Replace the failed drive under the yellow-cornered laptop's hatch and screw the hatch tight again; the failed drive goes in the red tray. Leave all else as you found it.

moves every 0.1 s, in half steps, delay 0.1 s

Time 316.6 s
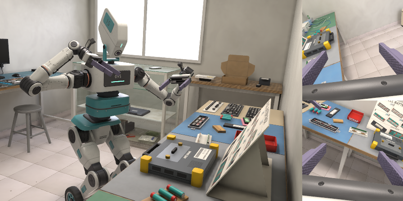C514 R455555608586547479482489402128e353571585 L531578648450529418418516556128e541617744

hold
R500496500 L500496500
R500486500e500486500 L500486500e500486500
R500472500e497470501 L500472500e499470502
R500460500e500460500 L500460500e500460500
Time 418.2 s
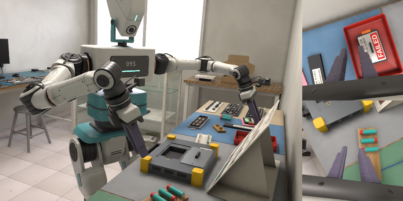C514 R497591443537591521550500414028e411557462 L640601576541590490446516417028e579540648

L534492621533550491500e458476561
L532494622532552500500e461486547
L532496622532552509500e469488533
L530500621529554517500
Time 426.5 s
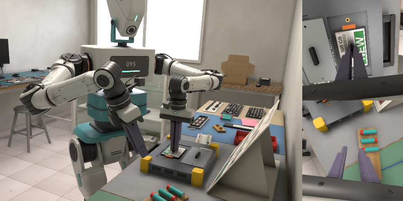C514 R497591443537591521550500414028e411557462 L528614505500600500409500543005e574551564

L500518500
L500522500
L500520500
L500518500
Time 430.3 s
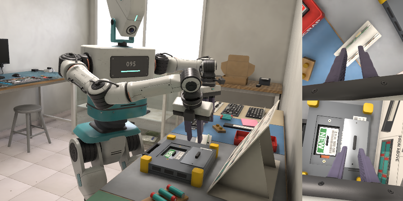C514 R546596488519589541590501457028e461554476 L576601567506600492425500434028e582540644

R507524504 L574506605505446507500
R500512500 L574506605505446507500e447484564
L571506601505450507500e454490548
L567506592506454506500e467494534
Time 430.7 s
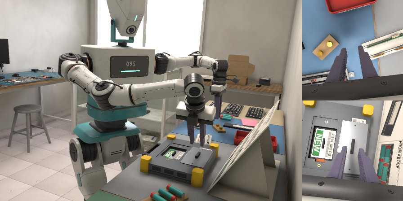C514 R548599489519589542591500458028e464555478 L592603590502600497458498409028e569535662

L548516569505464503500
L526530536504480500500
L509530512
L502514501
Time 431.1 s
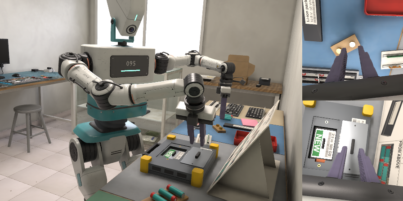C514 R548599489519589542591500458028e463555478 L601607603500600500479500402028e563534667

hold
R500500500
L500500500
R503510506 L500512500
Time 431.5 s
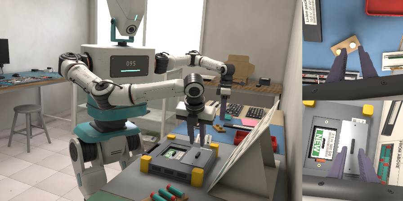C514 R548599489519589542591500458028e463555478 L601608603500600500479500402028e564534667

R508528518 L500530500
R513542526 L500542500
R515544527 L500546500
R510540522 L500542500
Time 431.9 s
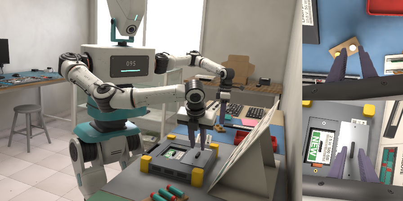C514 R550606493519589542591500458028e464557480 L601615603500600500479500402028e564534667

R506534510 L500534500
R501524503500498500472 L500524500500500500472
R500512500 L500512500
R500504500 L500504500
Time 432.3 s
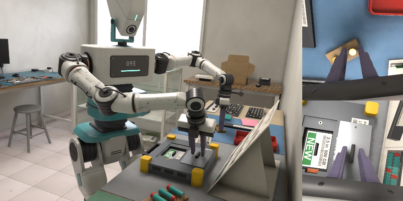C514 R551613496519589542591500458028e465561482 L601622603500600500479500402028e566534665

hold
hold
hold
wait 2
R500490500
